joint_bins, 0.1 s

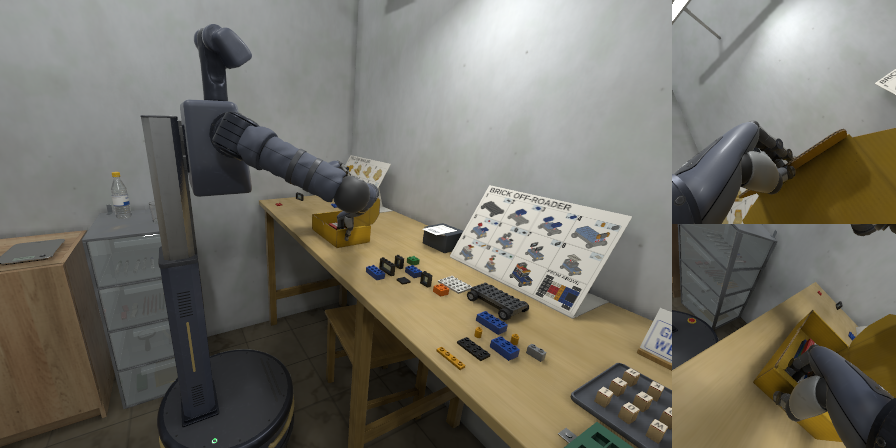R joints 60 40 -81 91 99 -57 -61, 473 -93 41, 1 1 -100, -17 98 0, 3, tips 15 36 123, 20 56 124, 4 54 125, -13 51 121, -28 53 110. L joints 69 24 -101 120 -28 -101 96, 542 22 244, 83 1 -56, -56 -1 -83, 0, tips 17 -38 124, 26 -50 126, 4 -51 124, -13 -50 122, -27 -52 108. Torso joints 806. Base. Camera -91 -1088 477, 44 84 -32, 89 -46 3

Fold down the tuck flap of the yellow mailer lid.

128 128 128 128 128 128 128 0 128 128 128 128 128 128 128 128 128 128 128 128 128 128 128 127 129 127 128 127 128 129 0 127 139 134 130 123 130 128 126 128 127 127 129 128 128 128 128 128 128 128
